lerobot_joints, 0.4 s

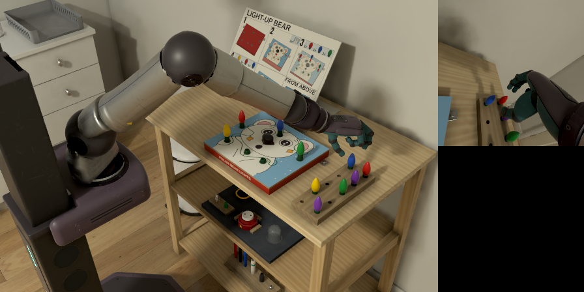R joints 61 50 42 95 45 -25 -70, 623 -327 114, 28 -20 -94, 81 -47 34, 44, tips 15 17 124, 24 76 125, 6 76 125, -10 40 66, -21 39 60. Torso joints 620. Base. Camera -244 -885 876, 48 64 -60, 77 -63 -5
{"j1.pos": 60.6, "j2.pos": 49.9, "j3.pos": 41.8, "j4.pos": 95.1, "j5.pos": 45.1, "j6.pos": -24.6, "j7.pos": -70.4, "grip.pos": 46, "thumb_x.pos": 15.0, "thumb_y.pos": 17.4, "thumb_z.pos": 123.9, "index_x.pos": 23.9, "index_y.pos": 75.9, "index_z.pos": 124.9, "middle_x.pos": 6.1, "middle_y.pos": 76.4, "middle_z.pos": 124.8, "ring_x.pos": -9.9, "ring_y.pos": 40.0, "ring_z.pos": 65.9, "little_x.pos": -20.9, "little_y.pos": 38.6, "little_z.pos": 59.9, "t1.pos": 620.2, "forward.pos": 0.0, "left.pos": 0.0, "turn_left.pos": 0.0}

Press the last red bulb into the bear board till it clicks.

{"j1.pos": 58.2, "j2.pos": 53.9, "j3.pos": 38.8, "j4.pos": 87.0, "j5.pos": 46.6, "j6.pos": -22.4, "j7.pos": -72.7, "grip.pos": 46, "thumb_x.pos": 15.0, "thumb_y.pos": 17.4, "thumb_z.pos": 123.9, "index_x.pos": 23.8, "index_y.pos": 75.5, "index_z.pos": 124.8, "middle_x.pos": 6.0, "middle_y.pos": 75.6, "middle_z.pos": 124.6, "ring_x.pos": -9.9, "ring_y.pos": 39.9, "ring_z.pos": 65.9, "little_x.pos": -20.6, "little_y.pos": 38.7, "little_z.pos": 60.0, "t1.pos": 620.4, "forward.pos": 0.0, "left.pos": -0.1, "turn_left.pos": 0.0}
